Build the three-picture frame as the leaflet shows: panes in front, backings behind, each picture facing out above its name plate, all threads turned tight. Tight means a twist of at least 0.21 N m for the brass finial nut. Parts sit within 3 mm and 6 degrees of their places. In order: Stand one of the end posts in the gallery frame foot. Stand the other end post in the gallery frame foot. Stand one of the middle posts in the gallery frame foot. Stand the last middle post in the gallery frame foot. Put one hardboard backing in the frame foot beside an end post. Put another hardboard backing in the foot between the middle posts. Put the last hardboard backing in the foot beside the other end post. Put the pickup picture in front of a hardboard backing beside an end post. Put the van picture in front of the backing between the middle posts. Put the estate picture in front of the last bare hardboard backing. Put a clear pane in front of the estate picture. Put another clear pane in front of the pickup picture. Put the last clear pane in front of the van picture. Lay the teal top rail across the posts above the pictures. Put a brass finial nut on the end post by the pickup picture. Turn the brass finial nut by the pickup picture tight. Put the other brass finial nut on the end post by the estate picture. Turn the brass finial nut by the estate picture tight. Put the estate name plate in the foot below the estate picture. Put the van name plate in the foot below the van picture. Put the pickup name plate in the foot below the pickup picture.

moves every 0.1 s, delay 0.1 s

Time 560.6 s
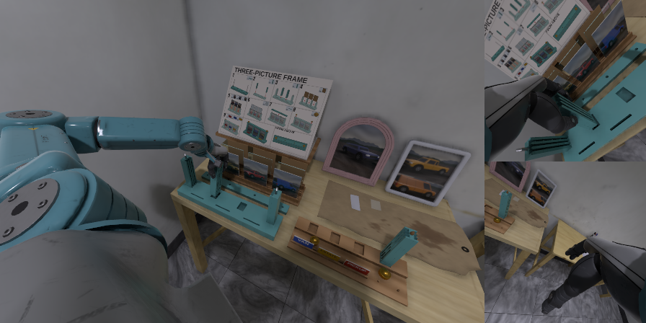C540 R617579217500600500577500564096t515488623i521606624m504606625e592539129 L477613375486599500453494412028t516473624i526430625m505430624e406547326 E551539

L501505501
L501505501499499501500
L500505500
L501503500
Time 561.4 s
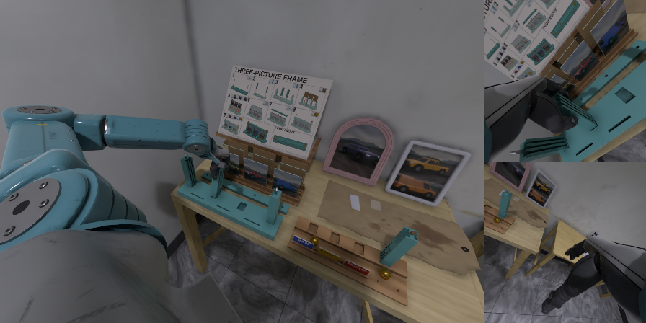C540 R617579217500600500577500564096t515488623i521606624m504606625e592539129 L478615375485599499455492411028t516473624i526430625m505430624e408546328 E551539

hold
L498502500501500498500
L495502499501500496500
L493502499501500494500
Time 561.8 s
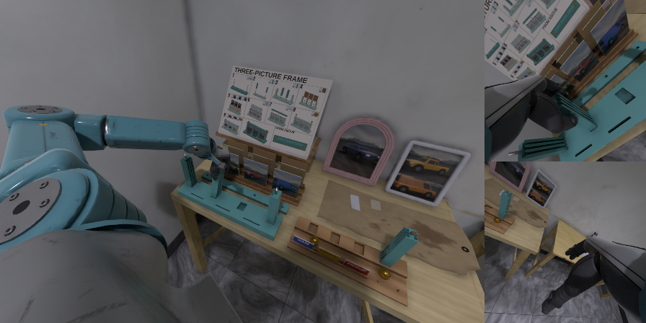C540 R617579217500600500577500564096t515488623i521606624m504606625e592539129 L478616375487599499455493411028t516473624i526430625m505430624e408546328 E551539

L494501499501500494500
L494501499501500495500
L494501499501500495500
L494501499501500495500
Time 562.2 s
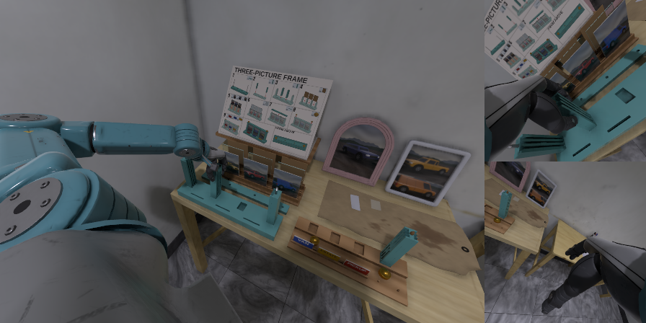C539 R617579217500600500577500564096t515488623i521606624m504606625e592539129 L476616375494600500454497411028t516473624i526430625m505430624e404548324 E551539

L495503499501500496500
L496505500
L498506500500500498500
L498506500
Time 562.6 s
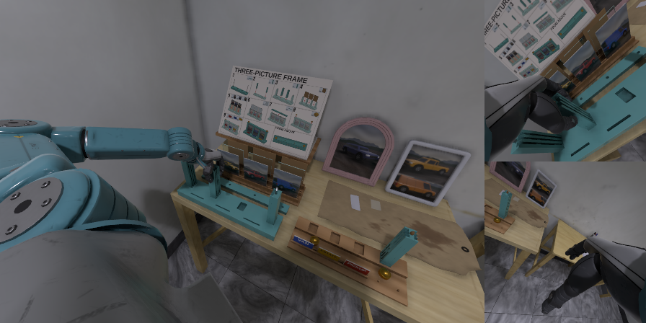C539 R617579217500600500577500564096t515488623i521606624m504606625e592539129 L474618375499600501454500411028t516473624i526430625m505430624e401549320 E551539

L498505499500500499500
hold
hold
hold
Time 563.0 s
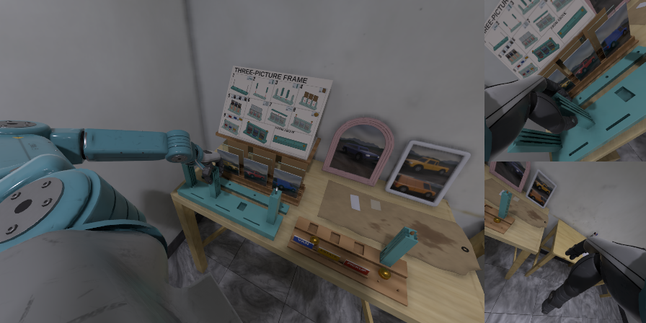C539 R617579217500600500577500564096t515488623i521606624m504606625e592539129 L474619375500600501454501411028t516473624i526430625m505430624e401549320 E551539

Lt496511500i501492500m500493500
Lt496514499m500493499
Lt496516499i500493499
Lt498509500i499495500m500495500
Lt499500501i497499501m500499502
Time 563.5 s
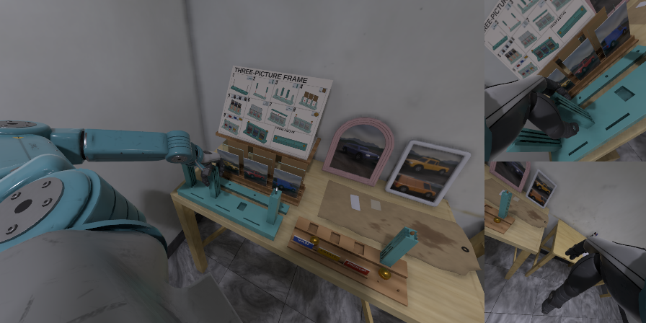C540 R617579217500600500577500564096t515488623i521606624m504606625e592539129 L474620375500600501454501411048t512486623i526423624m505423623e401549319 E551539

Lt500495501i496501501
Lm499502502
Li498502500m499502500
Li499501500
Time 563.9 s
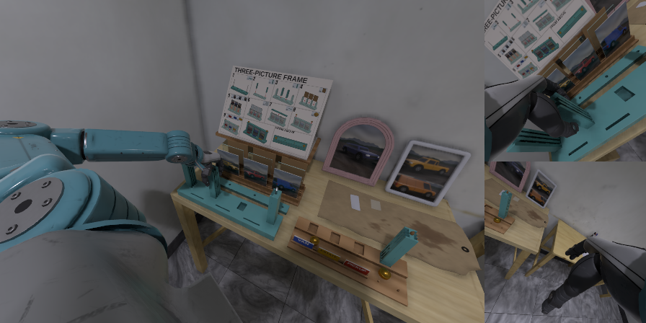C539 R617579217500600500577500564096t515488623i521606624m504606625e592539129 L474620375500600501454501411045t512483624i522423625m504423625e401549320 E551539

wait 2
L500486500t503503500i499497500m500497500e497504495
L501470500
L505454498
L513448494500500500500
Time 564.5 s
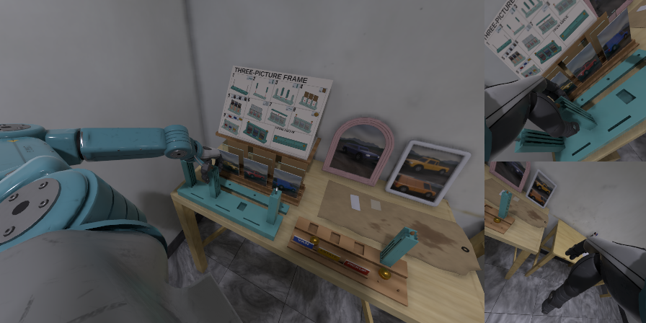C540 R617579217500600500577500564096t515488623i521606624m504606625e592539129 L474613375501600501454501411048t514485624i521422625m504422625e400550318 E551539

L532458485
L549476478
L559490474
L561497473500501500500
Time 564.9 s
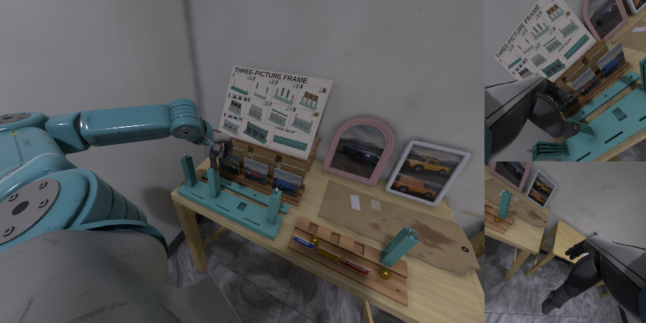C539 R617579217500600500577500564096t515488623i521606624m504606625e592539129 L486597369501600501454501411050t515486624i521421625m504421625e404546324 E551539

L561500472
L561500471499501500500e563481539
L562500471e570479533
L561500472500501500500e573479525
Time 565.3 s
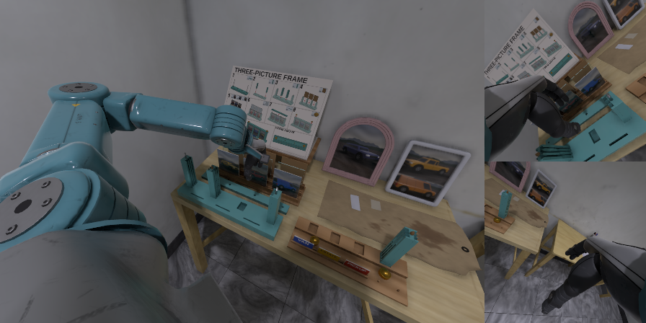C540 R617579217500600500577500564096t515488623i521606624m504606625e592539129 L512596357500600501453501412050t515486624i521421625m504421625e427539342 E551539

L561500472
L561499472
L562500472
L562500472
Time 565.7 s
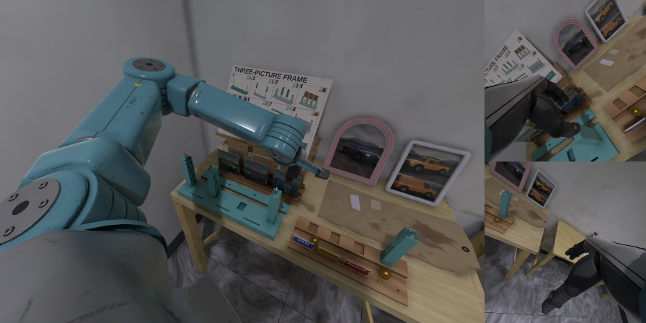C540 R617579217500600500577500564096t515488623i521606624m504606625e592539129 L537596346500600501453501412050t515486624i521421625m504421625e458532350 E551539

L561500471500501500500e568496487
L561500471e565498481
L561499472500502499500e561501476
L561500472e556503472
